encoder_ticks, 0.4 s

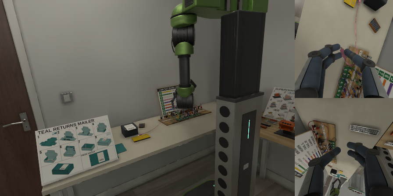R joints 67 5 102 61 -99 122, 364 -516 237, 24 32 -92, -94 -17 -31, 16, tips 0 -17 145, 12 16 147, -12 16 147. L joints -47 -8 111 125 87 48, 403 84 202, 13 39 -91, 95 20 23, 6, tips 0 9 145, 12 -17 147, -12 -10 145. Torso joints 764. Base. Camera -649 822 604, 88 -41 -23, -44 -89 -9
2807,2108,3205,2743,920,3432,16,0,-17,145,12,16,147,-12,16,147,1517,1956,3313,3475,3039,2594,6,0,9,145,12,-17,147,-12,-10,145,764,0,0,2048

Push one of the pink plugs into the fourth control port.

2807,2108,3205,2743,919,3432,16,0,-17,145,12,16,147,-12,17,147,1434,1992,3308,3421,2964,2646,0,0,-1,141,12,-17,147,-12,10,135,764,0,0,2048
